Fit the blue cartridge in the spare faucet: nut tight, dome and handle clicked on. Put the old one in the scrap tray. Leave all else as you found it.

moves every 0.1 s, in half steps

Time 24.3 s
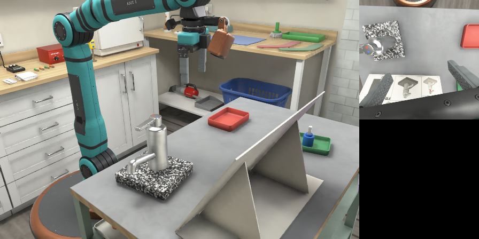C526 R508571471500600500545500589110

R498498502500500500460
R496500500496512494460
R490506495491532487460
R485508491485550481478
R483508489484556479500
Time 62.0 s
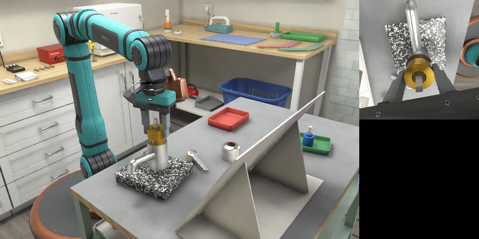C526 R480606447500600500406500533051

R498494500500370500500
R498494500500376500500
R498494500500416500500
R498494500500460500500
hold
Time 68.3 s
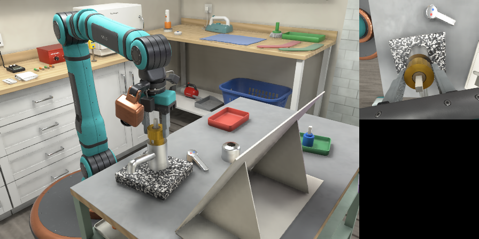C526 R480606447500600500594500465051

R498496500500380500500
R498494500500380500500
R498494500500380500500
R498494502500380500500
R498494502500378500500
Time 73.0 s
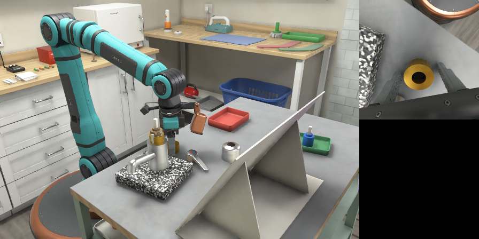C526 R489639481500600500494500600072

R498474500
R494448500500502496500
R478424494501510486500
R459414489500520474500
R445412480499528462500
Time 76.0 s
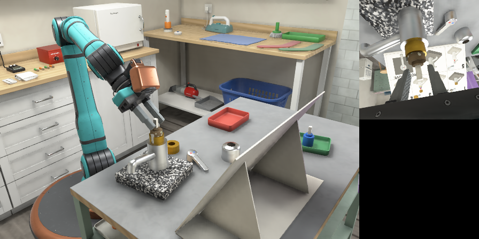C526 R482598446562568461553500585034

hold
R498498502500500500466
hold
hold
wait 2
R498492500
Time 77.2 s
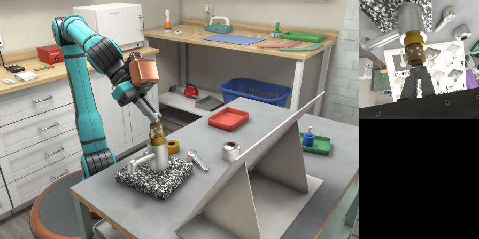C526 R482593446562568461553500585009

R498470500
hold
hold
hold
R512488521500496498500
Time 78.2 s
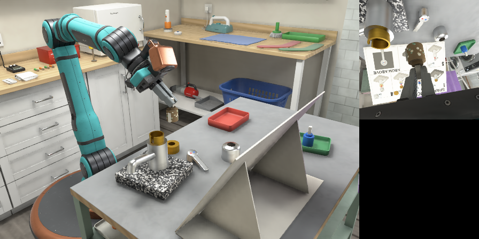C526 R495589463566568468543501590009

R572526600502484498500
R572530600502484498500
R572530598500484498500
R572532598500484498500
R572532598500484500500
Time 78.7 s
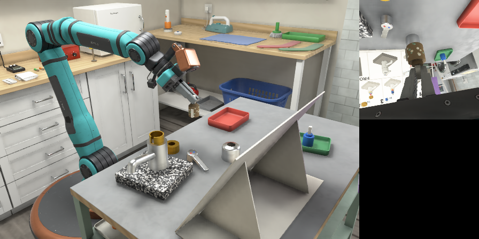C526 R512596485569568476533501594009

R572534598502484500500
R572534598502484500500
R570534598502484498500
R570534598500486498500
R570534598500486498500
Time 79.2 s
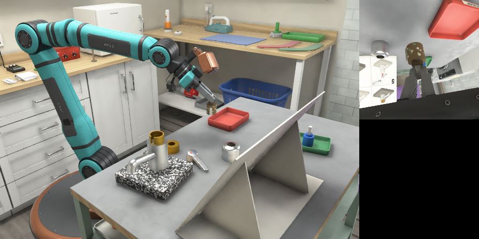C526 R528604507572568483522501598009

R572534600502486500500
R572534598502484500500
R571538596502484498500
R565548591500486498500
R548566572500490498500
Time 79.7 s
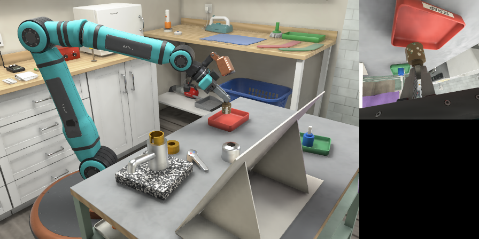C526 R544614528573568491512501599009

R530578547500492500500
R514570523
R503548508502498500500
R500522502
hold
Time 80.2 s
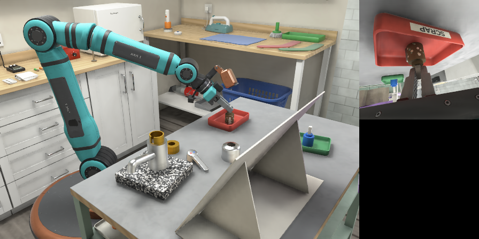C526 R547626532573568493509500600009

hold
R498498500500500500525
hold
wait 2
R498496502
hold
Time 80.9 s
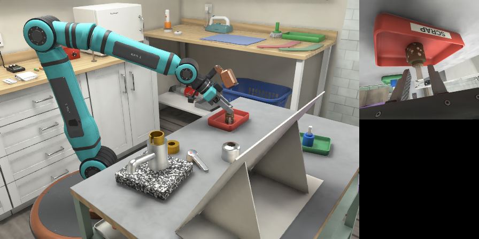C526 R547626532573568494509500600034

hold
hold
R502468498500498500500
R509442493500494504500
R532438474499484514500
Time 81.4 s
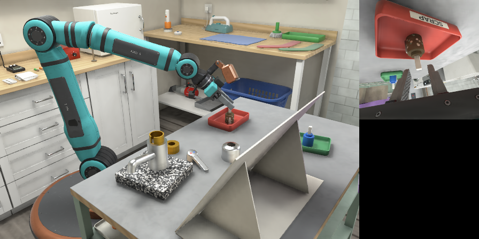C526 R548619531572569495507500600034

R556456456500472522500
R579478440500460530500
R590488433497454534500
R592496427493452538500
R594498423491450537500
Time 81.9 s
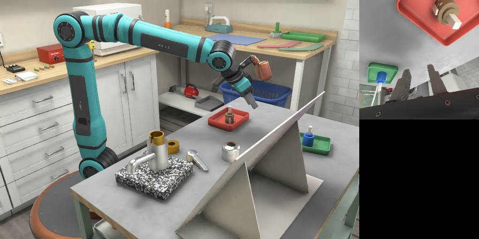C526 R567616517551585513474501597034

R593498421487450537500
R593498419485450535500
R591498419481452533500
R593498417479452532500
R593496417478452530500
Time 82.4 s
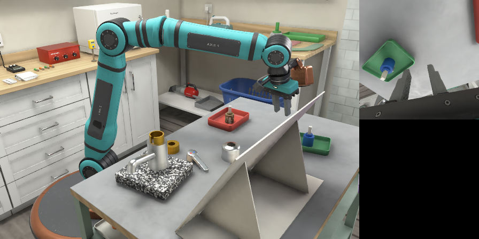C526 R589615498519597515439500579034

R595496415476452530500
R587496421474456524500
R576496430474460520500
R550494452483472513500
R524496476
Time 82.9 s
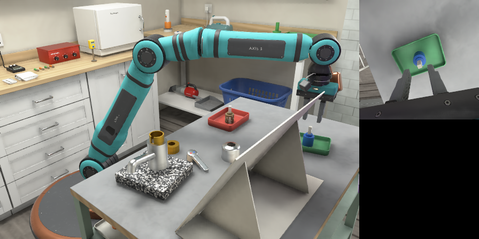C526 R606615483500600501418499557034

R505496492496496502500
hold
hold
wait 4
R498496498
hold
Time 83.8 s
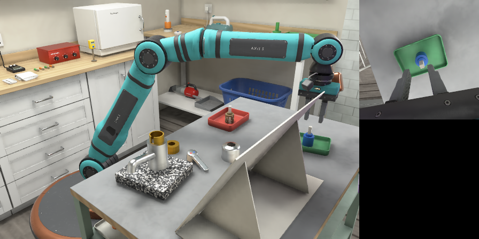C526 R607615483500600500417500556034

hold
R496498500
hold
R496502502500498500500
R496516506500488500500
R495534510500480500500
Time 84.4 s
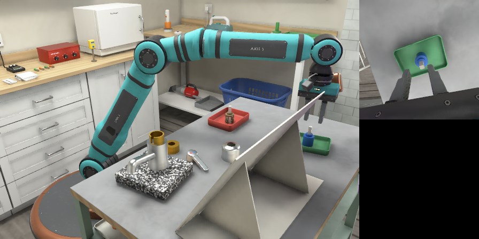C526 R606616483500600500416500554034

R495548510500480498500
R496552506500486498500
R496544502
R498530502
R498514500
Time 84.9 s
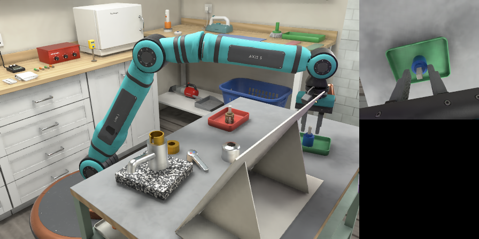C526 R606627484500600500411500545034

hold
hold
hold
R498496500500498500466
hold
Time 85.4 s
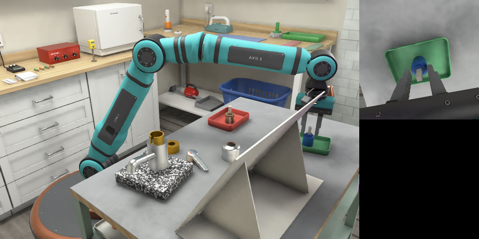C526 R606628484500600500411500545022

hold
hold
hold
R496476500500502500500
R492448499500504500500
R473428492500520500500
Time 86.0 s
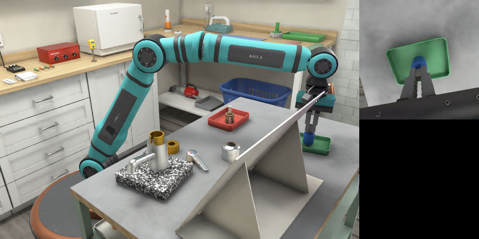C526 R606624484500600500411500546009

R443428483500540500500
R420442475502556500500
R410458475500564500500
R408470473500566500500
R408476473500566500500
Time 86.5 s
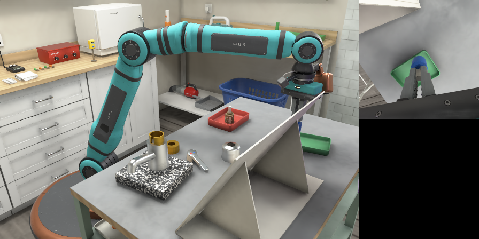C526 R592613480500600500433500574009

R408476473500566500500
R408474475500566500500
R408474473500566502500
R408476475500566502500
R408476473500566502500
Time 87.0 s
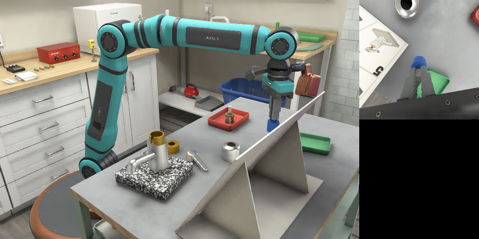C526 R571608474500600501480499598009

R410476475498566500500
R408474473498566500500
R408476475498566500500
R408474475500566500500
R410476475500566500500
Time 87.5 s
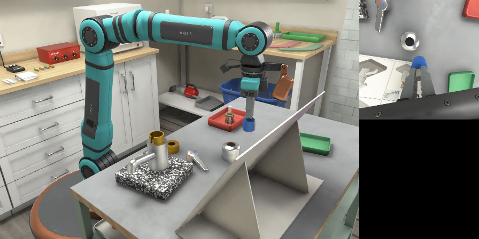C526 R548602467501600500538500593009

R410476475500564502500
R408476473500564502500
R408476475500566502500
R408474475500566500500
R408474475500566502500
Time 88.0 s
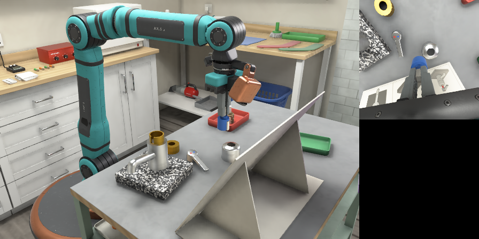C526 R527598460501600501579499561009

R410476475500566502500
R410476475500566502500
R410476475498566502500
R408474475498566502500
R408476475500566502500
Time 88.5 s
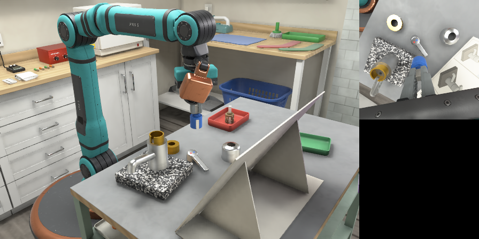C526 R507592454500600500599500512009

R408476475500566500500
R410476475500564500500
R410476475500564502500
R410478475500564502500
R427498480500552502500
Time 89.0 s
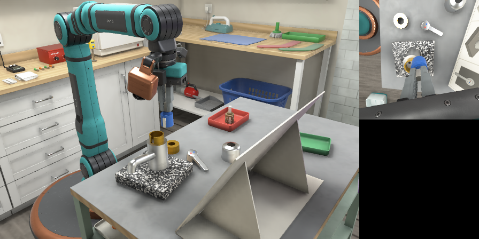C526 R486588448501600501592500461009

R453526488498532502500
R480536494500514502500
R494522500
hold
hold
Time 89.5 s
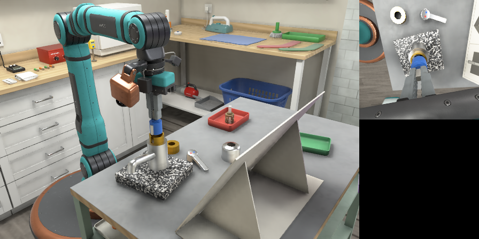C526 R480593446500600501585500447009

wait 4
R500498504
hold
hold
hold
R500498502
R500502504
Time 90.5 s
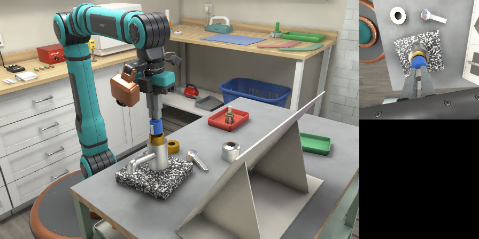C526 R481593447500600501585500447009

R500506504498500500500
R498508504
R498510502
R498510502
R500510502
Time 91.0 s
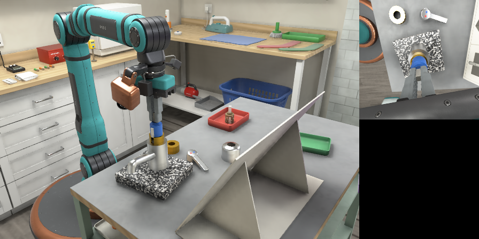C526 R481595447500600500585500447009

R500508502
R500508502
R498510502
R498510502
R498510502
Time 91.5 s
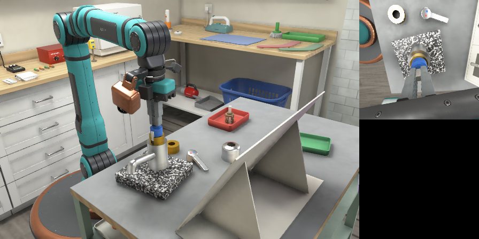C526 R481598447500600500585500447009

R500510502
R500510502
R500508502
hold
hold
R498500502500500500525
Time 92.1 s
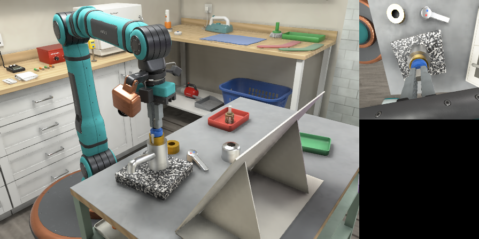C526 R481600447500600500585500447009

R498498502
hold
hold
hold
hold
R500472504500500500538
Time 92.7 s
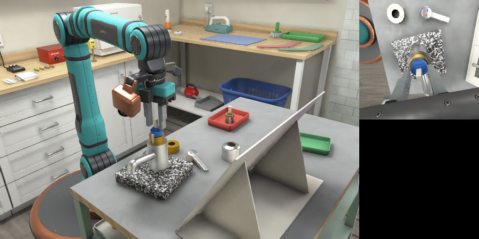C526 R481600447500600500585500447034

R501454510500502500500
R509468537500508500500
R517506568500512500500
R521544588500516500500
R521562592500516500500
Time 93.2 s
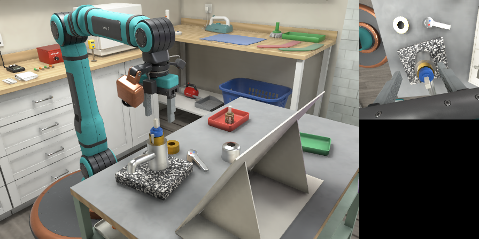C526 R483597454500600500582500443072

R521570590500518498500
R521574586500518498500
R519578584500518500500
R518582576500516500500
R513576559502514500500
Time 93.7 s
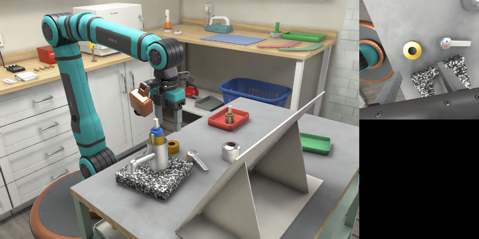C526 R488616476499600499573500431072

R509566539502512498500
R504540520
R501516508500504498500
hold
R498498500
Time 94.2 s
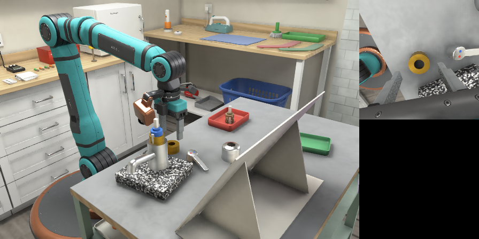C526 R489625481500600500568500427072

hold
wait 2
R500518502
R500538502
R500556502
R498558502
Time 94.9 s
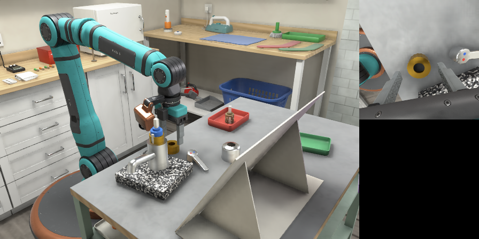C526 R490629481500600500568500427072

R498550502
R498536500
R498518500
hold
hold
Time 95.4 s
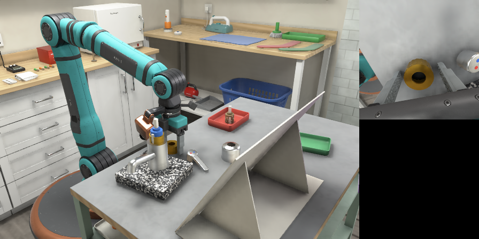C526 R490639481500600500568500427072

hold
R498498502500500500460
R498498502500500500460
R498498502500500500460
R500498502500500500490
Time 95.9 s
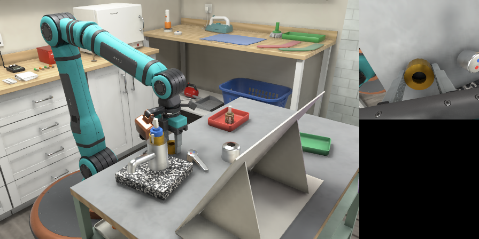C526 R489639481500600500568500427051

R500482500500500500490
R500454500500500500490
R498420500500494500500
R498390502500486500500
R496376496500474500500
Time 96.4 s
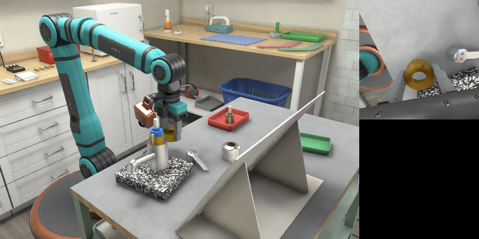C526 R490627481500600500571500430051

R495372486500466500500
R490376469500460500500
R488382455500458500500
R481392438500456500500
R478402422500458500500
